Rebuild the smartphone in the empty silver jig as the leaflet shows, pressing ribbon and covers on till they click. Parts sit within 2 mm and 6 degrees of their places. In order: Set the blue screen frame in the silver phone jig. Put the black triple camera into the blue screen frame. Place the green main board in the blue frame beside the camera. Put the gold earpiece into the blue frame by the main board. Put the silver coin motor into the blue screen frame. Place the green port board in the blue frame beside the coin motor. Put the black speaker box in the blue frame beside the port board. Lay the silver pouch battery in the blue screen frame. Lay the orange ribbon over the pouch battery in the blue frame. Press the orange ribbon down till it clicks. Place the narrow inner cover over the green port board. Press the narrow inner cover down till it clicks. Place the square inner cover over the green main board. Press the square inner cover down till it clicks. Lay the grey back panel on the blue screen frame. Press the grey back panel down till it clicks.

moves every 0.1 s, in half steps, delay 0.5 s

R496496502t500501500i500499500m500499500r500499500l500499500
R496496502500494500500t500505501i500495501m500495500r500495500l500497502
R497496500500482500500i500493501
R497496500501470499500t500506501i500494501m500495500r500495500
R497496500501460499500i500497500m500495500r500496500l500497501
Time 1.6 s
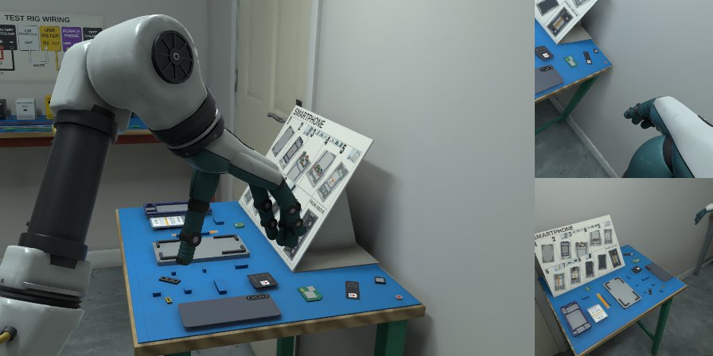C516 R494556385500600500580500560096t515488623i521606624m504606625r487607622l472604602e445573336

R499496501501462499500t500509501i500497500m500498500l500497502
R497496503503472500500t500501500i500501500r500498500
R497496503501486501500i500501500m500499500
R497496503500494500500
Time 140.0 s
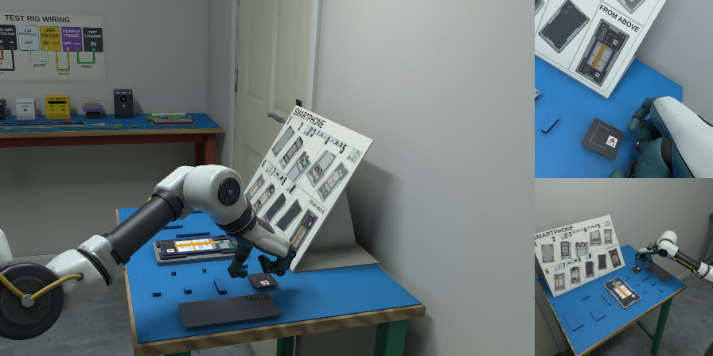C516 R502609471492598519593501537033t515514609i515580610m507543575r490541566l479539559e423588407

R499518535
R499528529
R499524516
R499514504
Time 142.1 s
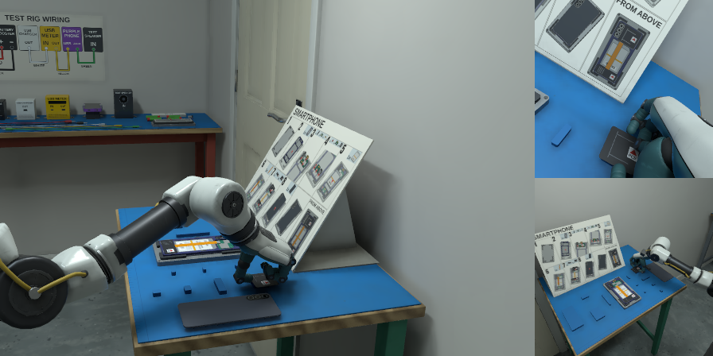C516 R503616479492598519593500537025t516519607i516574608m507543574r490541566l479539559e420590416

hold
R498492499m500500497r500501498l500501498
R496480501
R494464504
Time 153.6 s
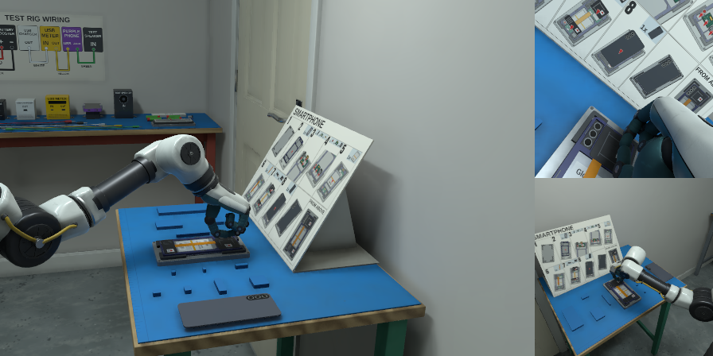C516 R484609512500600500593500536000t518540606i520550607m507546562r490543556l478542550e403584454

hold
Rt501498503i500502503m499499505r500500501
Rt500485514i498520516m499500522r500499501
Rt499465519i499539519m497525549r500499503l500500502
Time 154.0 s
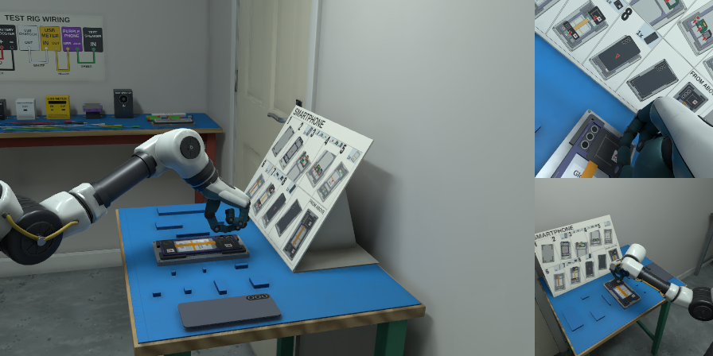C516 R484607513500600500593500536000t517539606i519551607m507544566r490542559l479540554e403584455

Rt497459513i504545511m499551550r500498503l501499503
Rt499468504i505531501m501558531r500498503l501498503
Rt499483498i505514497m502538508r500500502l500499503
Rt500492498i502506498m501517500r500500502
hold
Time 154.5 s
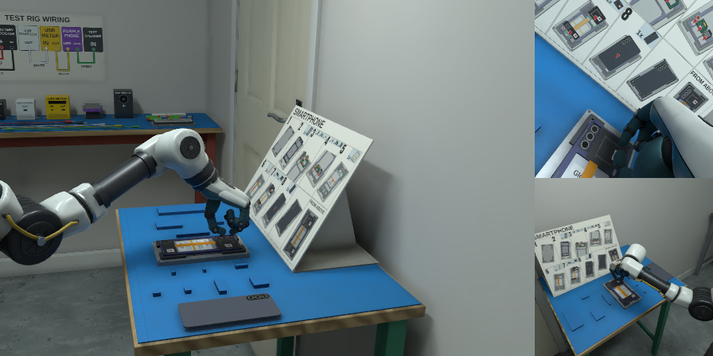C516 R484607513500600500593500536022t517523620i517573624m505546595r490541561l479540555e403584455

Rr500500501l500500501
R497494497500498500500t499508501i501497500m500495500
R499486485500492500500i501496500m500495500
R501480466500482500500m500495500
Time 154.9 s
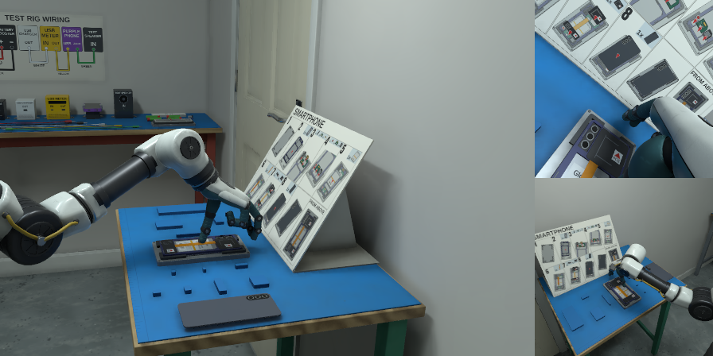C516 R484607513500600500593500536096t516490624i523601626m506604626r490540565l479539559e403584455

R505482441500466500500t500502500i500502499m500495500
R509486418500450500500i500504498
R507492410501438498500i500504498
R506494413501432498500t500503500i500507498
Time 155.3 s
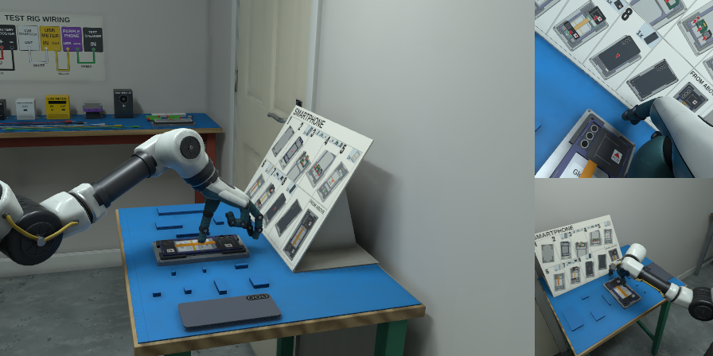C516 R484606511500600500592500539089t515495624i524597627m506602625r490540566l479539560e404584454

R506496415500428500500t500508501i500505499m500497500r500501498l500501498
R507498418501428503500t500499500i501503498m501500500r500500501l500501500
R506498420501430503500t500497500r500500501
R506498415502430501500i500499499m500501500l500500501
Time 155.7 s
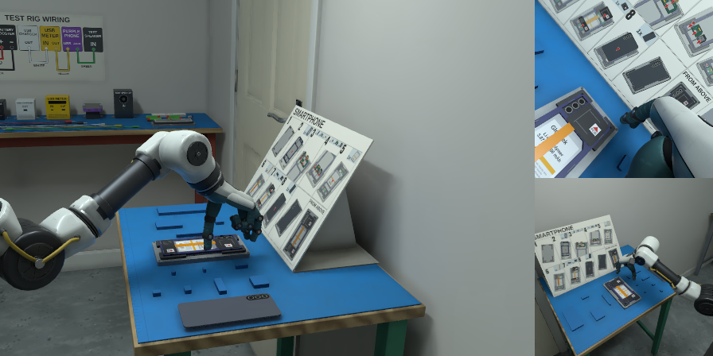C516 R486604496501600500574499567084t515497624i523595627m506597625r490540566l479539560e411590436

R507498411502430501500i500498500
R507498411501434503500i500498500
R507496418501446503500
R507496429502460501500
